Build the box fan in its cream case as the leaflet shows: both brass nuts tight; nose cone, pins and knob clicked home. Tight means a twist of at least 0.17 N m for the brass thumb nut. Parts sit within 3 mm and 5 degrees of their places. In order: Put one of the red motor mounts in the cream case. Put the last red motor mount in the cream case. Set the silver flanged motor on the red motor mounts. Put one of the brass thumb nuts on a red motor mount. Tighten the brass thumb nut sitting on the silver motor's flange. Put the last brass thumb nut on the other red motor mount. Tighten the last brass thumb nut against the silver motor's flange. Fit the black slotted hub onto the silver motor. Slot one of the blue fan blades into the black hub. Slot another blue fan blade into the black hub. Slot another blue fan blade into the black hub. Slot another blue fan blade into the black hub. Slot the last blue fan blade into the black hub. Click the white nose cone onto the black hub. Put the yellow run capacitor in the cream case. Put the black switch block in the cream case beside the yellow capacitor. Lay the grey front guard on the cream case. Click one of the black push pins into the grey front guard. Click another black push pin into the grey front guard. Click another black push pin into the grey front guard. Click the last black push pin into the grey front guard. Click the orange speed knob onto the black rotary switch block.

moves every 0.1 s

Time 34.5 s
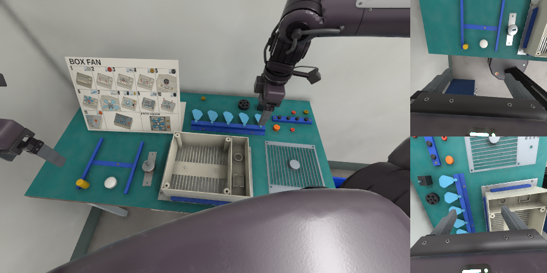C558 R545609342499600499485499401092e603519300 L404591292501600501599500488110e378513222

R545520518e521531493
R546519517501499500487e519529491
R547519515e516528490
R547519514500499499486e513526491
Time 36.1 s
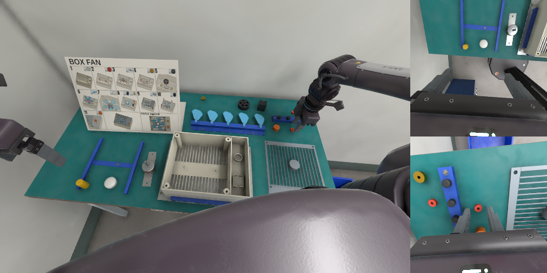C558 R598656360500600500490500400034e613549296 L404591292500600501599500488110e378513222

hold
hold
R499499499
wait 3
R499498499
R498498499
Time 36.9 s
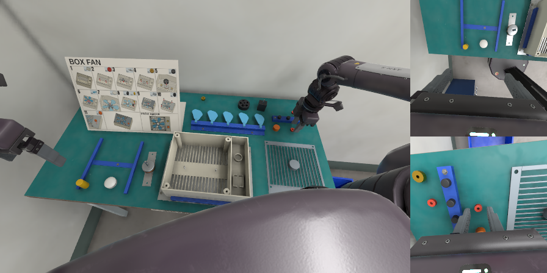C558 R598656360500600500490500400034e612549297 L404591292500600501599500488110e378513222

hold
hold
hold
R499505499
R499511499
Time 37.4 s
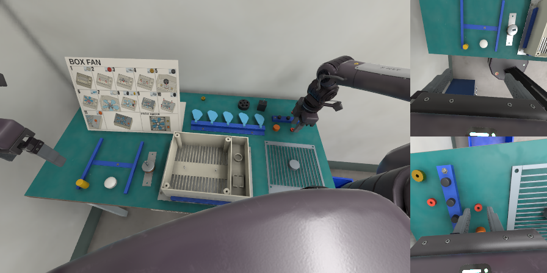C558 R597657360500600501490500400034e612550297 L404591292500600501599500488110e378513222

R499511499
R499508499
R500504499
R500502499
